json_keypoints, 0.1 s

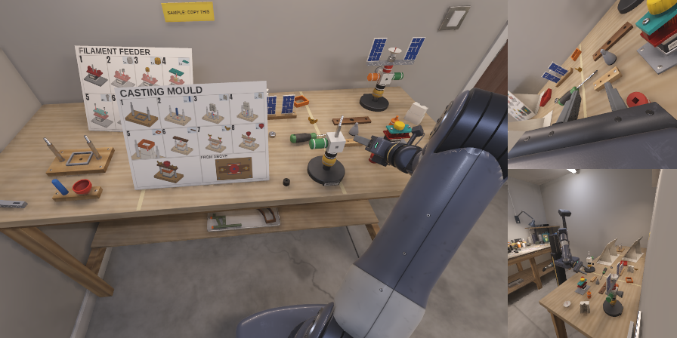R 612 -270 972, 89 23 -39, 1 -87 -49, 47. Base. Head -5 47. Camera 20 145 1510, 68 -6 -73, -9 -100 0
{"arm": {"points": [505.0, -298.2, 1019.3, 611.2, -240.6, 988.6, 612.0, -299.3, 955.4]}, "base": [0.0, 0.0, 0.000], "head": [-0.087, 0.820]}

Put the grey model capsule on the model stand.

{"arm": {"points": [550.6, -306.7, 1009.7, 654.8, -257.7, 962.0, 656.9, -323.4, 946.8]}, "head": [-0.086, 0.820]}
